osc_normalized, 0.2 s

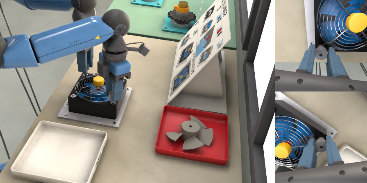R 411 -91 93, 0 0 -100, 56 -83 0, 24. L 315 52 95, 0 0 -100, -37 -93 0, 29. Base. Camera 435 -988 746, 4 81 -58, 100 -1 6

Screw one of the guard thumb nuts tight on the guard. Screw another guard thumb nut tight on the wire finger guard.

[0.000, 0.000, 0.000, 0.000, 0.000, 0.000, 0.25, 0.000, 0.000, 0.000, 0.000, 0.000, 0.000, 0.26, 0.000, 0.000, 0.000]
